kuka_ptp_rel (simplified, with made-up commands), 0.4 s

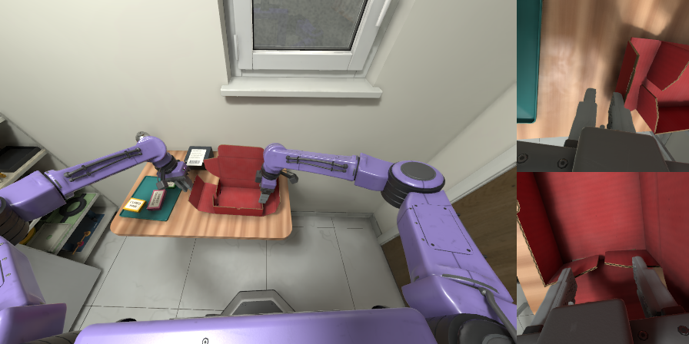R joints 86 27 79 88 -65 -80 -2, 517 -37 75, 0 18 -98, 100 -8 -1, 68. L joints 96 54 69 89 -49 -80 48, 537 261 97, -3 -25 -97, -7 -97 25, 18. Torso joints 722. Base. Camera 123 -3 675, 64 -3 -77, -4 -100 0

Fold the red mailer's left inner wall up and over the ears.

R: PTP_REL {A1 -0.03, A2 0.11, A3 0.01, A4 0.07, A5 -0.04, A6 0.06, A7 -0.07}
R: GRIP(66.6)
L: PTP_REL {A1 2.25, A2 -10.60, A3 -4.14, A4 2.52, A5 -8.08, A6 -1.07, A7 16.07}
L: GRIP(18.2)
